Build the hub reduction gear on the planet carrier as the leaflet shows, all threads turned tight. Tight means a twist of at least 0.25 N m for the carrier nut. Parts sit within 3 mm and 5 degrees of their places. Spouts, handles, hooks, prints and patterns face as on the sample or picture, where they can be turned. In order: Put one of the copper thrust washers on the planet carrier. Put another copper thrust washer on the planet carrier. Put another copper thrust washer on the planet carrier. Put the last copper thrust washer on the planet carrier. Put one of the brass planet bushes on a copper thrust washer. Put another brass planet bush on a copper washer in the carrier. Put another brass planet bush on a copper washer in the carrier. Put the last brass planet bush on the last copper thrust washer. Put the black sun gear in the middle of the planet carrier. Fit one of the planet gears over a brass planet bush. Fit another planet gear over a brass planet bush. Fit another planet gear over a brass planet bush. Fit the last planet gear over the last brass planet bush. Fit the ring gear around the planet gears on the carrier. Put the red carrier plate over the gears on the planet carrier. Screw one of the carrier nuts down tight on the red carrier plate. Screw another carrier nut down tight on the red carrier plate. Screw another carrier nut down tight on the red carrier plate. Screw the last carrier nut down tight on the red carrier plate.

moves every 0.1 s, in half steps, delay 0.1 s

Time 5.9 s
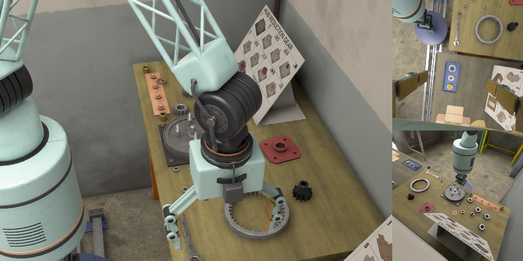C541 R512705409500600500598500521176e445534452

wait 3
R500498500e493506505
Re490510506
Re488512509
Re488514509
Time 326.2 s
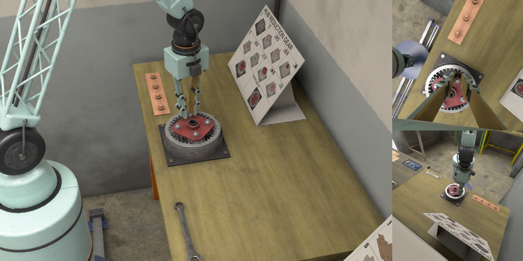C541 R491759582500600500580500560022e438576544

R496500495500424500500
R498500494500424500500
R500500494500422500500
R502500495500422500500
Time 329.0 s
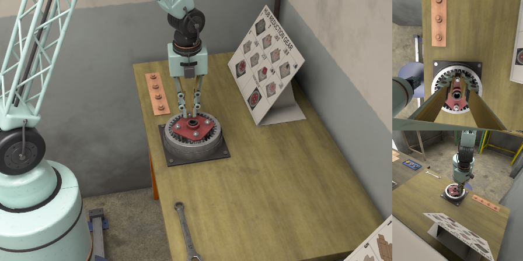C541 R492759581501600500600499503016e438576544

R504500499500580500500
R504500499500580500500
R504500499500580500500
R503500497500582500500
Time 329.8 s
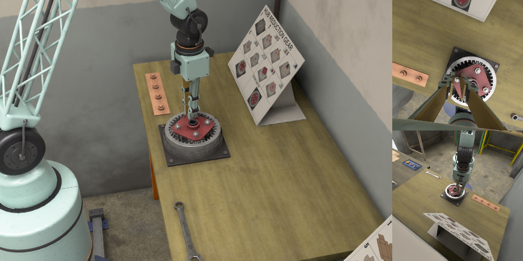C541 R493759581500600499535500406016e440577544

R499500498500538500500
hold
hold
R500500500500500500510
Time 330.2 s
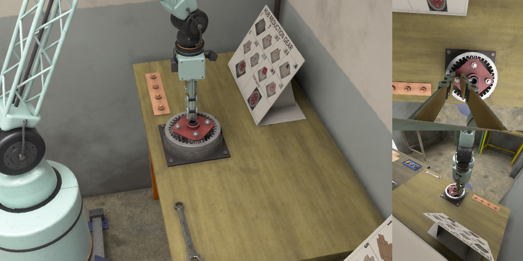C541 R493759580500600500512500401016e440577543

R500500500500494500506
R501500502500466500500
R502500506500434500500
R502500506500420500500
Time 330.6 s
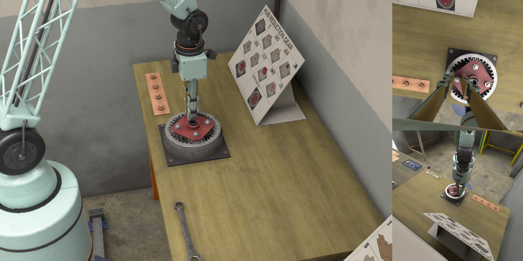C541 R493759581500600500530500405022e440577543

R500500504500418500500
R495500504500420500500
R495500504500420500500
R494500502502418499500
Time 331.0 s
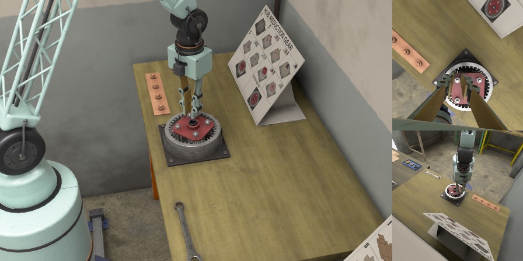C541 R493759582500600499580500440022e440577544

R494500502502418499500
R496498501500422500500
R496500501500424500500
R496500500500422500500
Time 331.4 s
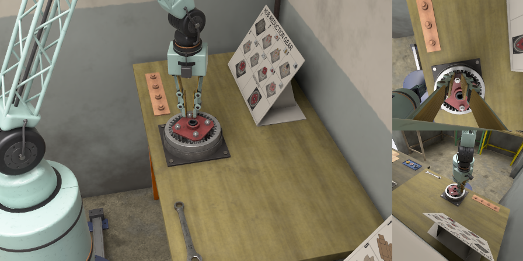C541 R492759582500600500600500498022e439576544

R495500498500422500500
R495500498500424500500
R495500498500424500500
R497500497500424500500
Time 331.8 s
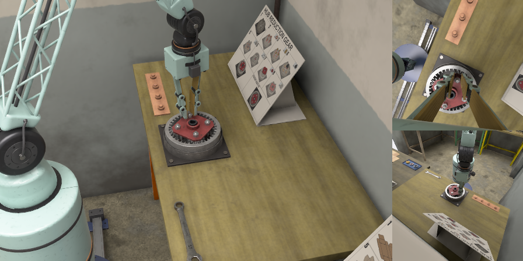C541 R491759582500600500584499555022e438576544

R496500495500422500500
R496500495500422500500
R498500494500424500500
R500500496500424500500
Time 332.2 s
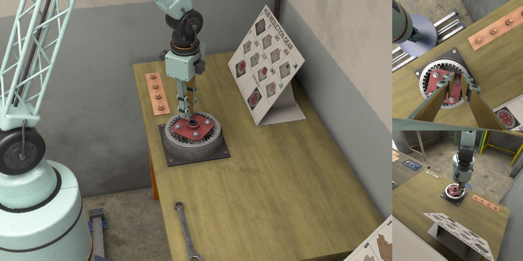C541 R490759581500600501538499592022e438576543

R502500495500422500500
R503500497498438501500
R501500497498470501500
R500500500500492500500
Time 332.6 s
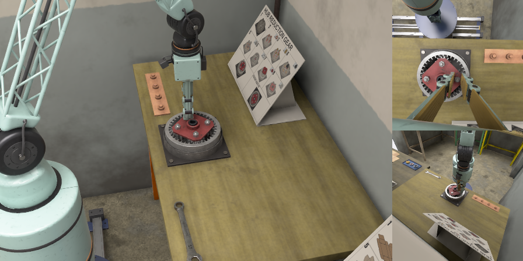C541 R490759580500600500489500599022e438576543

R500500500
hold
R500500500500502500486
R500500500
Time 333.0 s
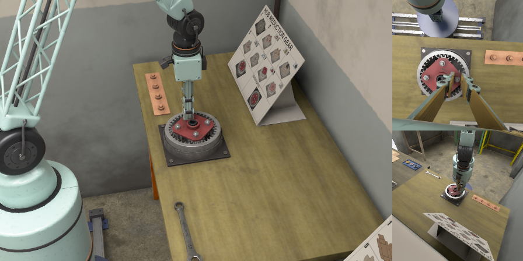C541 R490759580500600500488499599022e438576543

R500500500500500500500
hold
hold
hold
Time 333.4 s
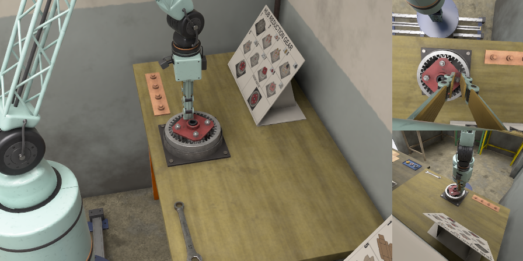C541 R490759580500600500488500599017e438576543

hold
hold
R500500500500514500500
R501500502500546500500
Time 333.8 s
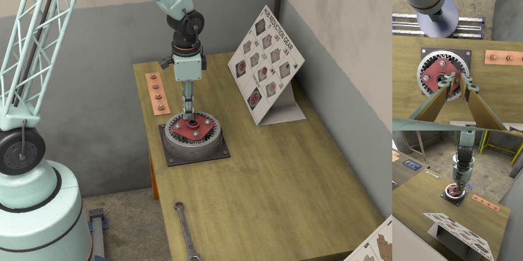C541 R490759580500600500489500599016e438576543

R501500504500568500500
R501500504500566500500
R500500500500482500500
hold
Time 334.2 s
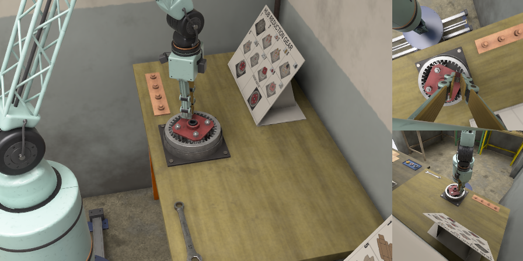C541 R490759580500600500526500597016e438576543

hold
hold
hold
R500500500500520500500
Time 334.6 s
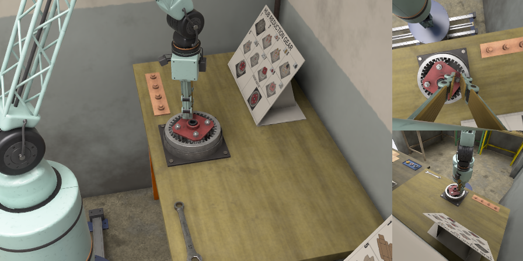C541 R490759580500600500510500600016e438576543

R501500502500542500500
R501500502500554500500
R501500502500552500500
R501500502500534500500
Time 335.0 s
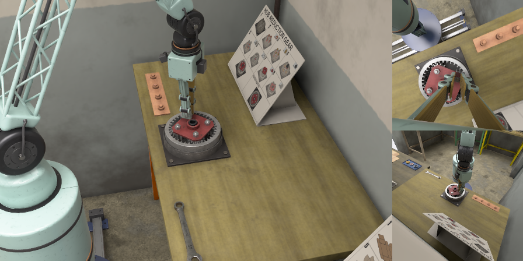C541 R491759581500600500536500593016e438576543

R501500502500516500500
hold
hold
R501500502500502500510
R501500502500498500506
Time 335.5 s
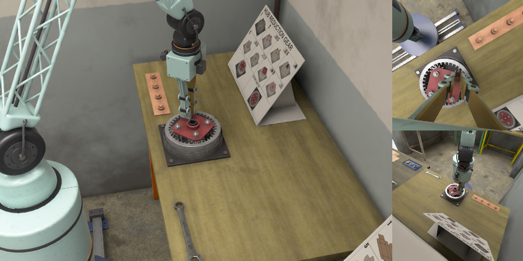C541 R491759581500600500544500590016e438576543

R501500502500496500500
hold
hold
hold
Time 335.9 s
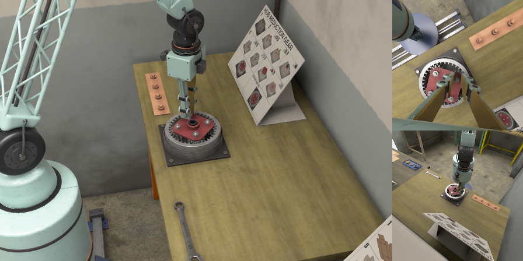C541 R491759581500600500542500591023e438576543

hold
R500484500
R500470500
R499466498
R502474499
R500484500
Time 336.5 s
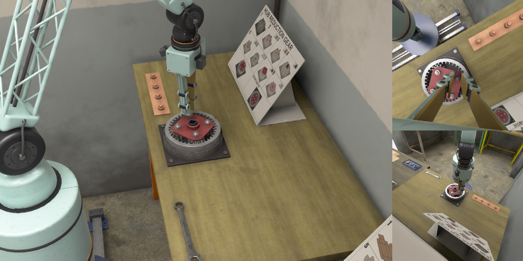C541 R491754581500600500542500591023e435574541

hold
hold
hold
R503486492500500500540
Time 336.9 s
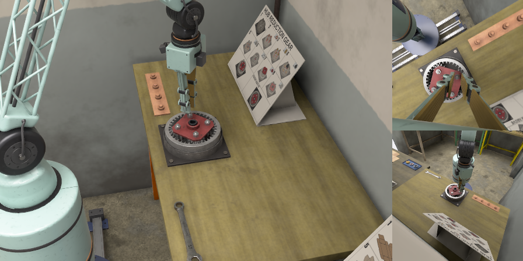C541 R491752581500600500542500591022e433573540

R507472480500500500540
R509454467500500500540
R512442459500500500540
R511440457498500501540
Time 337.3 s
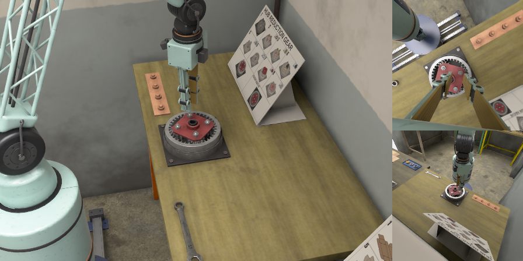C541 R492745576500600501542499591044e430570535

R510450464498500501540
R509464473498500501540
R505474481498500501540
R503488492497500499540
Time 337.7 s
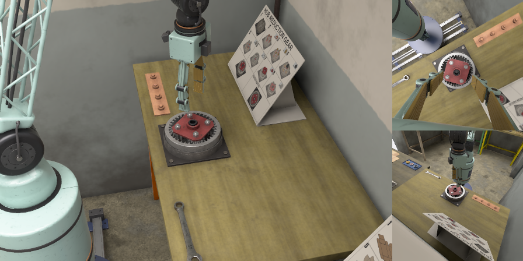C541 R494734568500600501542499591101e423566526

R499498498497500499540
R500502500498500501527
hold
hold
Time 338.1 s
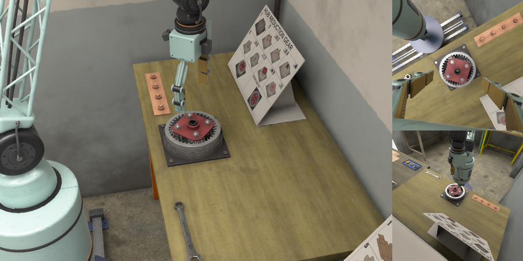C541 R495734568500600500542500591150e422566526

hold
hold
hold
hold
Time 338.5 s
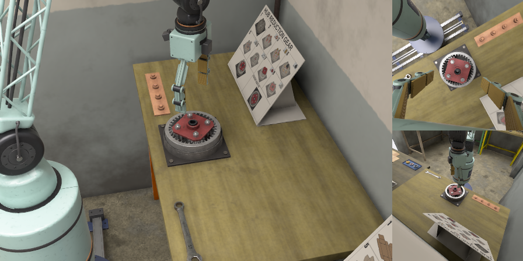C541 R495734568500600500542500591150e422566526

hold
hold
hold
hold
